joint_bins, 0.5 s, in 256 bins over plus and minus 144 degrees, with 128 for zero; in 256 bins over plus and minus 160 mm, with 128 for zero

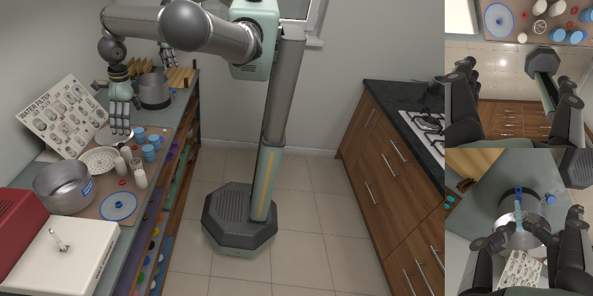R joints 105 59 -122 85 -62 14 -29, 573 -418 1081, 10 15 -98, -83 55 0, 6, tips 0 -12 144, 23 84 143, 0 12 146, -23 77 145. L joints 149 63 -146 118 -79 20 -136, 435 400 1221, 0 0 -100, 0 -100 0, 126, tips 0 76 145, 23 -74 147, 0 -74 147, -23 -74 147. Torso joints 920. Base. Camera 48 1078 1723, 7 -75 -66, -99 -12 3

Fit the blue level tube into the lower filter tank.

125 125 128 124 129 131 127 0 128 128 128 128 128 128 128 128 128 128 128 128 128 128 128 128 128 128 128 255 128 128 128 128 128 128 128 128 128 128 128 128 128 128 128 128
